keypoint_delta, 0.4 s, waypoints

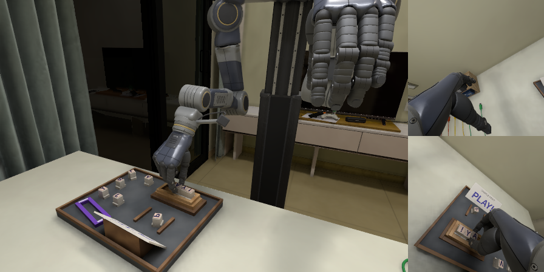R -64 331 522, 3 100 5, -54 6 -84, 5, tips 15 32 124, 16 59 125, 7 45 62, -11 43 56, -22 42 51. L 145 41 298, 0 100 0, 31 0 95, 96, tips 15 12 123, 21 -106 124, 4 -106 125, -13 -107 122, -28 -104 102. Base. Camera 395, 1 34 94, 100 -2 0

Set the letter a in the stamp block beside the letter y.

R507504508486502484491499493t501514496i502487496m500500500r500499500l500500500 L500500499 B500500500
